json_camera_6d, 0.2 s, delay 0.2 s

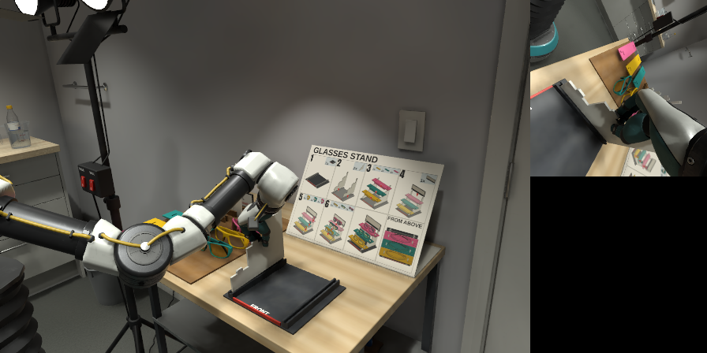R -9 168 1011, 28 78 56, -84 -9 54, 0, tips 15 37 124, 21 54 125, 4 52 125, -13 49 122, -28 49 109. Base. Camera 582, -5 -95 -31
{"arm": {"position": [-0.009, 0.168, 1.011], "rotation": [-0.467, 0.625, -0.625, -0.838, -0.088, 0.539], "gripper": 0.000, "thumb": [0.015, 0.037, 0.124], "index": [0.021, 0.054, 0.125], "middle": [0.004, 0.052, 0.125], "ring": [-0.013, 0.049, 0.122], "little": [-0.028, 0.049, 0.109]}, "base": [0.000, 0.000, 0.000]}

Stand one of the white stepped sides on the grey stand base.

{"arm": {"position": [-0.009, 0.174, 1.014], "rotation": [-0.468, 0.625, -0.624, -0.837, -0.088, 0.540], "gripper": 0.000, "thumb": [0.013, 0.052, 0.119], "index": [0.020, 0.046, 0.122], "middle": [0.005, 0.049, 0.124], "ring": [-0.012, 0.046, 0.121], "little": [-0.027, 0.050, 0.109]}, "base": [0.000, 0.000, 0.000]}
